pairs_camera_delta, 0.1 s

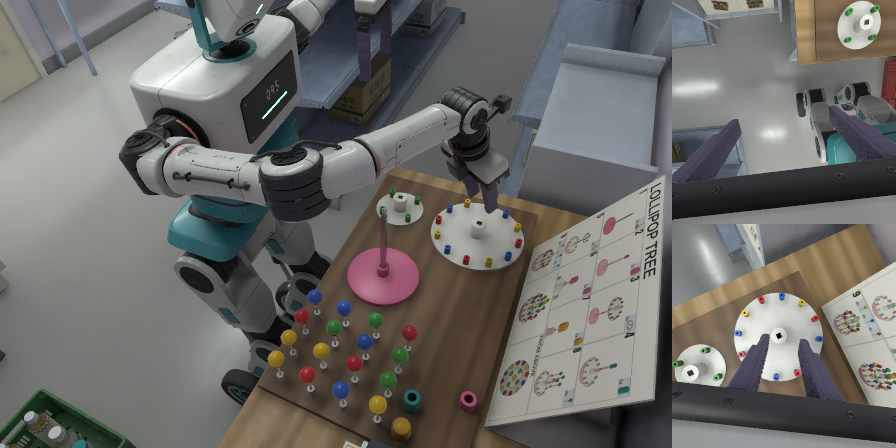R 292 -51 956, 36 49 79, 50 62 -61, 42. L 94 -384 1129, 6 68 73, -40 69 -61, 128. Base. Camera 823, -6 -68 -73

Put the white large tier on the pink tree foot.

R: position x=+13 y=+10 z=+30 rotation rx=-0.4 ry=+1.6 rz=+2.0 | L: position x=+0 y=+0 z=+0 rotation rx=-0.1 ry=-0.1 rz=+0.0 | base forward=+0 left=+0 turn_left=+0.0
